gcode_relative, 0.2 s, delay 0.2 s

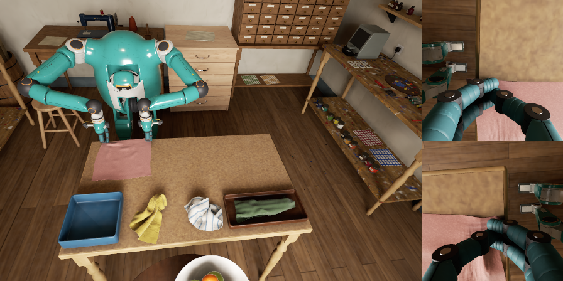R 372 -119 15, 0 0 -100, -100 2 0, 0, tips 0 0 142, 12 1 144, -12 1 144. L 376 116 17, 0 -2 -100, 100 -1 0, 0, tips 0 0 144, 12 -1 146, -12 -1 146. Base. Camera 1422 249 1000, -71 15 -69, 14 99 7

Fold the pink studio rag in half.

T1 G91 G1 X-1.1 Y0.8 Z2.3
T1 M100 (thumb) 0.0 2.5 -1.8
T1 M100 (index) 0.0 -2.0 -0.7
T1 M100 (middle) 0.0 -2.1 -0.7
T2 G91 G1 X-0.3 Y0.0 Z1.9 A0.0 B-0.2 C0.0 S0.0
T2 M100 (thumb) 0.0 -2.2 -0.6
T2 M100 (index) 0.0 1.9 -0.4
T2 M100 (middle) 0.0 1.5 -0.4
